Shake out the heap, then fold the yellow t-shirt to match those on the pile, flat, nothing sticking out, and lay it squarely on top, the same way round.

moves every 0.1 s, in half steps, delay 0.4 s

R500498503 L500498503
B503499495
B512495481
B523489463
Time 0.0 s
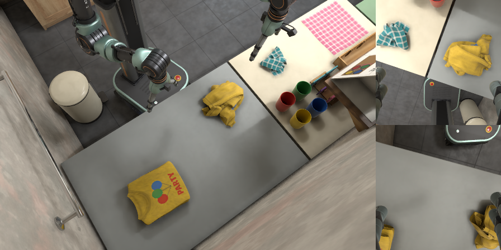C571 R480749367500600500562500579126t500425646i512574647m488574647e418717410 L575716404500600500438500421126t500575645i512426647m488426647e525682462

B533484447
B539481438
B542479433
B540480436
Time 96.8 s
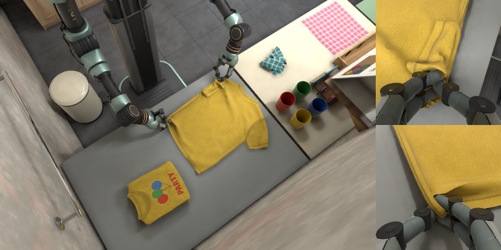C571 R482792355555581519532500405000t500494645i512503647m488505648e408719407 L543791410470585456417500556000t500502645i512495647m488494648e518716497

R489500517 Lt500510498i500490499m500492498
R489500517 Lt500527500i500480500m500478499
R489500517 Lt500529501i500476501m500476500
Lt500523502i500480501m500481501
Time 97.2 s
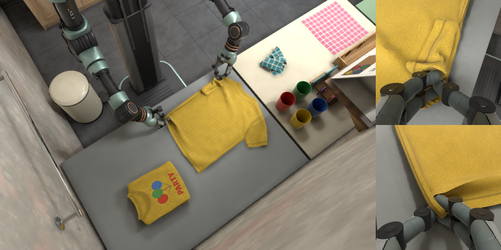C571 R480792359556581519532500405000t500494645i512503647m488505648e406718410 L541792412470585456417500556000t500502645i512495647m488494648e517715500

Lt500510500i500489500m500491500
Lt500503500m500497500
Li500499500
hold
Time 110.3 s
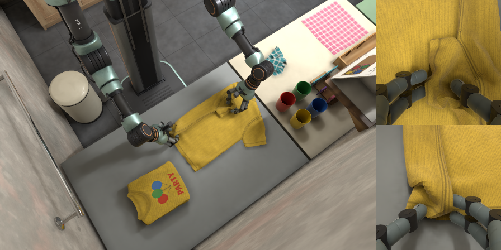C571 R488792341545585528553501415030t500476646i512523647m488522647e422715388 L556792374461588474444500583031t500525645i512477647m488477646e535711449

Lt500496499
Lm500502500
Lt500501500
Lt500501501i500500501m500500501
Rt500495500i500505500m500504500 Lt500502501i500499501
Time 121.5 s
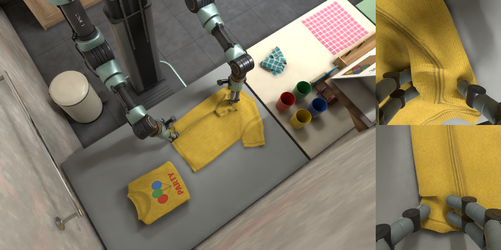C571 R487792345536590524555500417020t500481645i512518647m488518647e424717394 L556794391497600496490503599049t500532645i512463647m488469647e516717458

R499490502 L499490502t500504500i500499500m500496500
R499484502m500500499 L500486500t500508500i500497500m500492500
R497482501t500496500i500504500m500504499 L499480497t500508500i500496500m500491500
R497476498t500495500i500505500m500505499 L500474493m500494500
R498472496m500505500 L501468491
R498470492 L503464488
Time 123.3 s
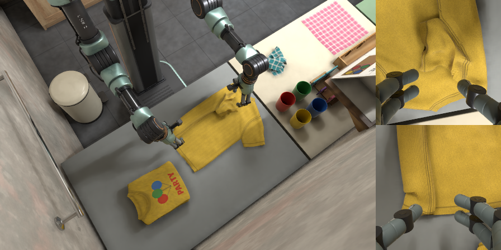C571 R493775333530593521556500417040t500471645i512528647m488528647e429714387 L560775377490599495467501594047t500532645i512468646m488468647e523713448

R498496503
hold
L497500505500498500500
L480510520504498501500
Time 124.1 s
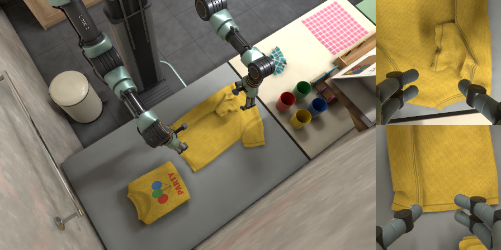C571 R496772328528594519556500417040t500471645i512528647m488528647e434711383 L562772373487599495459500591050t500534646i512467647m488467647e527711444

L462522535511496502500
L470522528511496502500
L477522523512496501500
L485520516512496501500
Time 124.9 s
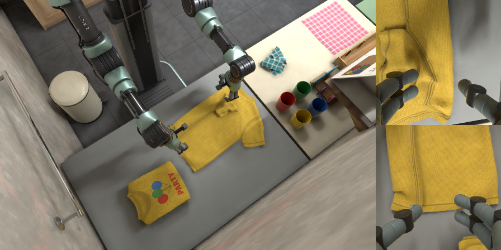C571 R496772328528594519556500417040t500471645i512528647m488528647e434711382 L547782388486599509454486588050t500534646i512467647m488467647e514715451

L506520492500500500500
L506516492
L507512490
L506508492
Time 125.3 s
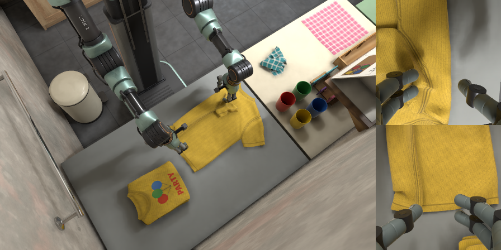C571 R496772328528594519556500417040t500471645i512528647m488528647e434711382 L546787389485598512453483587050t500534646i512467647m488467647e514714450

L504504491
L504502491
L503502492
L506500492
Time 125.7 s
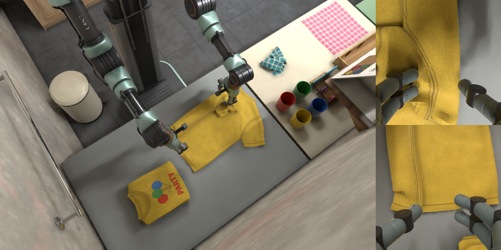C571 R496772328528594519556500417040t500471645i512528647m488528647e434711382 L547790387485598512453482587050t500534646i512467647m488467647e517713447

L506498492
L506492492
L502486494
L503476492
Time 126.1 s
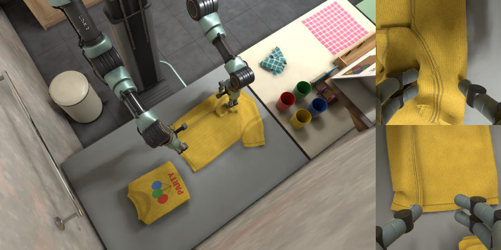C571 R496772328528594519556500417040t500471645i512528647m488528647e434711383 L548791384485598512453482587050t500534646i512467647m488467647e519712445

L504470493t500498500i500502500m500503500
L508470491496502499500t500496499i500503500
L512472486491504499500t500498500i500502500
L517472482491504499500t500495499i500503500m500503500
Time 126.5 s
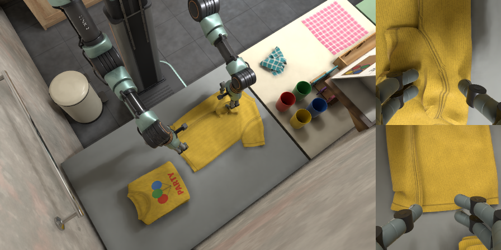C571 R496772328528594519556500417040t500471645i512528647m488528647e434711383 L549789383485598512453483587050t500534646i512467647m488467647e520712443

L522472478490504501500t500501500i500501500m500501500
L527472474488504499500t500501500
L532472473489504498500i500499500m500499500
L536470467489504498500
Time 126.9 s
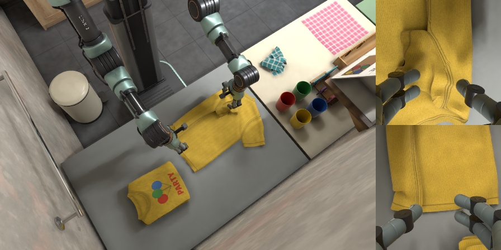C571 R496772328528594519556500417040t500471645i512528647m488528647e434711383 L551784380486599508455486588045t500531645i512469647m488469647e520712443

L540470462488504499500
L544470459488502499500
L544470462491502499500
L528480475494502498500
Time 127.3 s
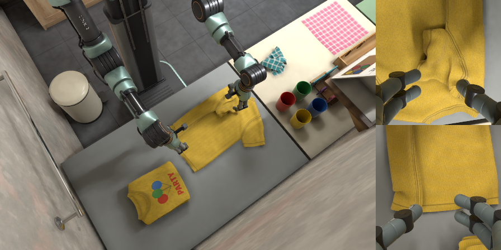C571 R496772328528594519556500417040t500471645i512528647m488528647e434711383 L557778374487599502457493590044t500531645i512470647m488470647e523710442

hold
L499498502
hold
B501500500
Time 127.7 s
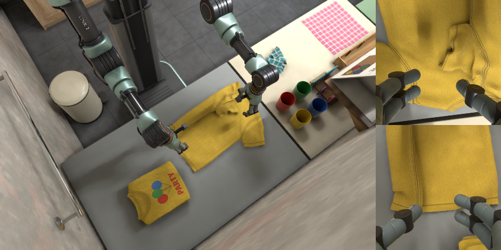C571 R496772328528594519556500417040t500471645i512528647m488528647e434711383 L566773365487599495459499591045t500531645i512469647m488470647e531706437

B508498500
L499498502 B521496500
B536493499
B545492499
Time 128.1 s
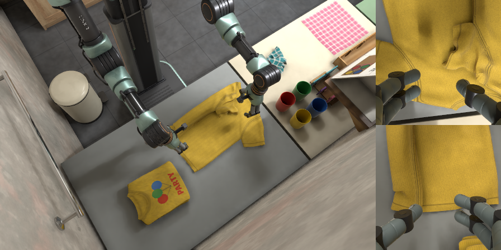C571 R496772328528594519556500417040t500471645i512528647m488528647e434711383 L566772365488599494459500591045t500531645i512469647m488470647e532705436

L504504491502500501500 B547492499
B540493500
B529495500
hold
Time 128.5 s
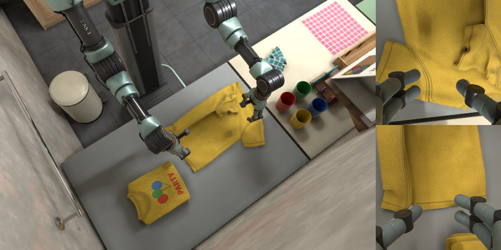C571 R499771320529594518556499417040t500471645i512528647m488528647e437711375 L570772357488599494459501591045t500531645i512469647m488470647e535705429

hold
hold
hold
hold
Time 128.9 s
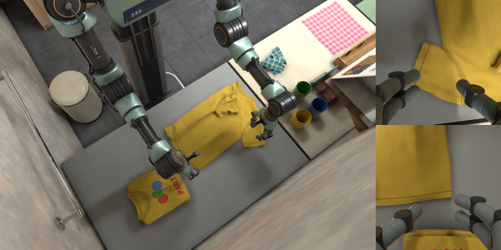C571 R506773303528594519556501417040t500471645i512528647m488528647e444711360 L577773340487599495459499591045t500531645i512469647m488470647e542705413

hold
hold
hold
hold
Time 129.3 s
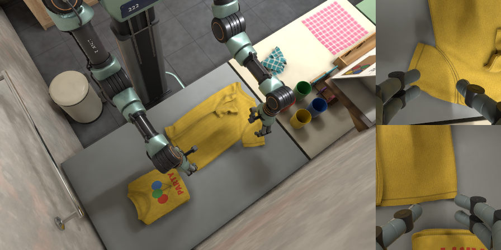C571 R505771307529594518556499417040t500471645i512528647m488528647e443712361 L575772343487599494459500591045t500531645i512469647m488470647e542706413

hold
hold
R500504500 L500504500
R501516498e502516497 L501516498e502514497
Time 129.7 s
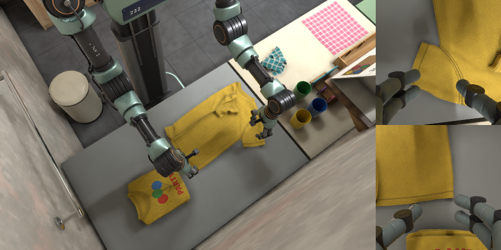C571 R506772305528594519556500417040t500471645i512528647m488528647e444711360 L576772341487599495459500591045t500531645i512469647m488470647e542705413

R500534500e502534497 L499534502e502534497
R498546503e502546497 L498546503e502544497
R498548503e502544497 L499548502e502542497
R499544502e502542497 L499542502e502540497
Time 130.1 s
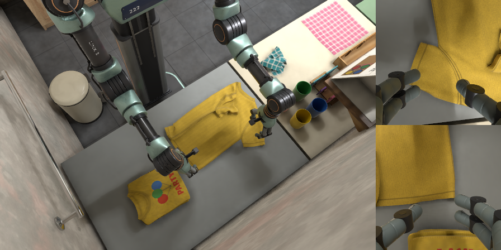C571 R505773305528594519556500417040t500471645i512528647m488528647e444711360 L576773342487599494459500591045t500531645i512469647m488470647e542705413

R499532502e502542497 L499532502e501542498
R499514502e502526497 L499516502e501526498
R499502502 L499502502
hold
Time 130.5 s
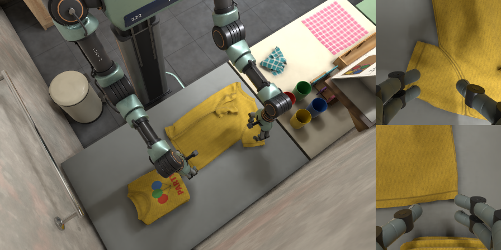C571 R505782305528594519556500417040t500471645i512528647m488528647e444720360 L576783342487599495459500591045t500531645i512469647m488470647e542713413

hold
hold
R507504500495500504500t500503500i500497500m500497500 L505504492499508497500t500497500i500503500m500503500
R516508501492500509500m500498500 L514508483500514493500t500495500i500505500m500505500
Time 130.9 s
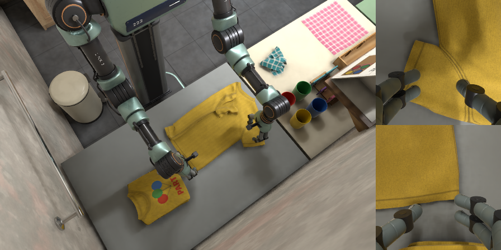C571 R505786305528594519556500417040t500471645i512528647m488528647e444725360 L576786342487599494459500591045t500531645i512469647m488470647e542719413

R522508503491500511500m500497500 L515508477500518493500i500505500
R521508502491500511500t500503499i500497499m500497499 L514508478500518493500i500502500m500502500
R521508502491500511500t500501500i500499500m500499500 L514508478500518493500t500494499i500505499m500505499
R519508500488502511500 L513508480501518491500t500498500i500502500m500502500
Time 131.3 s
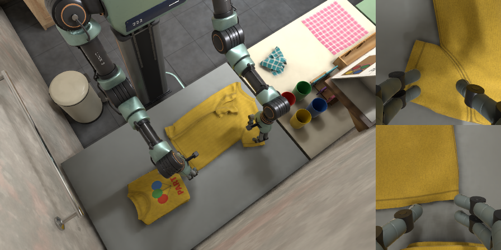C571 R506786305527595517556499417038t500472645i512527647m488527647e444725360 L577787341488599495463501593043t500530645i512471647m488471647e542719412

R519508500488502511500t500499501 L514508478501518491500t500501500i500501500m500501500
R518510502491500511500 L513508480500518493500t500502501
R512510500494500506500 L509508487i500499500m500499500
R504512501 L503510495499504497500
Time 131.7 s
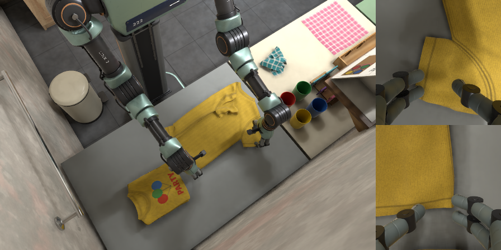C571 R511789305519598511556498417033t500475645i512524646m488525646e451724362 L580789336493600496475502597032t500524645i512475646m488476646e545714406

R498512499 L501512498
R497512501 L498512499498500499500
R500512500 L500510500
R500512500 L499512502
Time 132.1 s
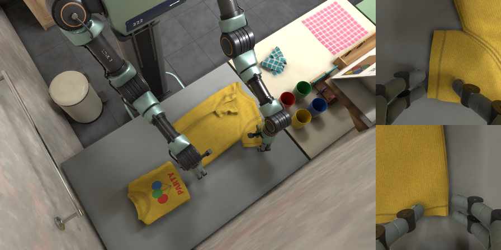C571 R514791304514599505555497417034t500474646i512525647m488525646e456722363 L583791332497600497484502599033t500526646i512475646m488476646e548707400

R500506500
hold
hold
Rt500505500i500496500m500496500 Lt500495499i500504500m500504500
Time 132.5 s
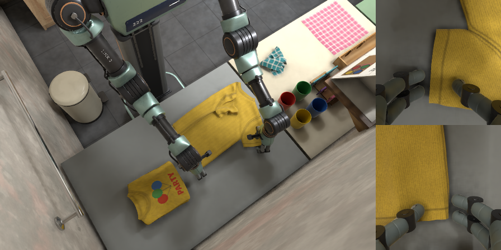C571 R514794304514599505555496417034t500474646i512525647m488525646e456721362 L583794331497600497484503599034t500526646i512475646m488475646e550704398

Rt500506500i500495500 Lt500494500
Ri500495500m500495500 Li500504500m500504500
Rt500506500i500495500m500495500 Lt500495500i500504500m500504500
Rt500506500i500495500m500495500 Lt500495500i500504500m500504500
Ri500495500m500495500 Lt500495500i500504500m500504500
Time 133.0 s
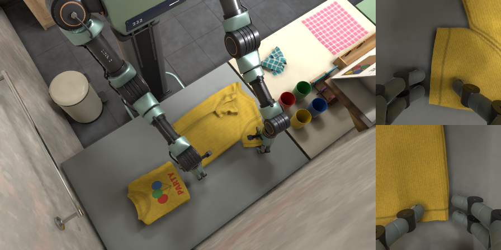C571 R514794304514599505555497417033t500474646i512524647m488525646e456721362 L584794331497600497484502599033t500525646i512476646m488476646e551701396

Rt500505500i500495500m500495500 Lt500495500i500504500m500504500
Rt500505500i500495500m500495500 Lt500495500i500504500m500504500
Rt500506500i500495500m500495500 Lt500495500i500504500m500504500
Rt500506500i500495500m500495500 Lt500495500i500505500m500504500
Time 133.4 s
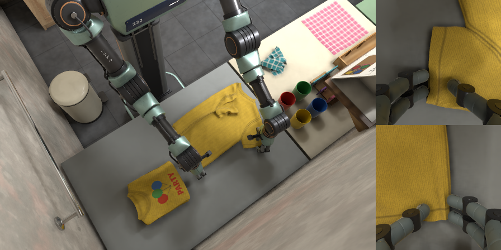C571 R514794304514599505555497417020t500482646i512518647m488519646e456721362 L584795331497600497484502599021t500519645i512481646m488481646e551701396

Rt500506500i500494500m500495500 Lt500496500i500505500m500505500
Rt500506500i500494500m500495500 Lt500496500i500505500m500505500
Rt500506500i500494500m500494500 Lt500496500i500505500m500505500
Rt500506499i500494499m500494499 Lt500496500i500505500m500505500
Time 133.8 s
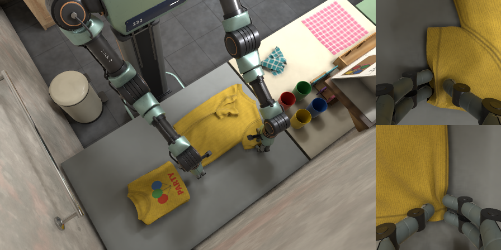C571 R514794304514599505555497417009t500487646i512513647m488513647e456721362 L584795331497600497484503599011t500513645i512485646m488485646e551701396

R498502503t500504499i500493499m500493499 Lt500496500i500505500m500505500
Rt500502499m500492499 Lt500495500i500505500m500505500
Lt500500499i500506500m500506500
Rt500504498i500496498m500494498 Lt500500499i500507499m500507499
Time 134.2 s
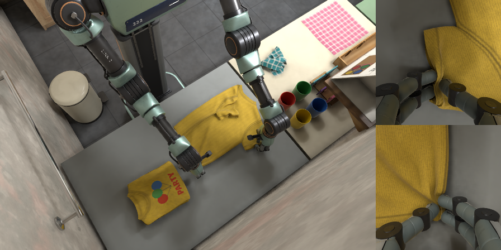C571 R514794304514599505555496417000t500493646i512507647m488510647e456721362 L584795331497600497484503599001t500509645i512490647m488490647e551701396

Rt500509496i500493497m500494497 Lt500497499i500504499m500503499
Rt500513494i500491495m500491495 L497502505t500492497i500505497m500505497
Rt500516493i500488495m500489495 Lt500487495i500508495m500507496
Lt500486494i500510495m500509495
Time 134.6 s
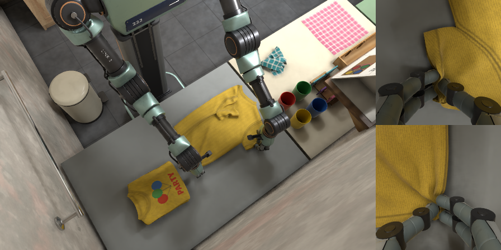C571 R514794304514599504555496417000t500491647i512505648m488507648e456721362 L584794331497600497484503599000t500508646i512493648m488493648e551701396

L497502505
R497502505 L497502508
R496502507 L496502509
R495502508 L495502511
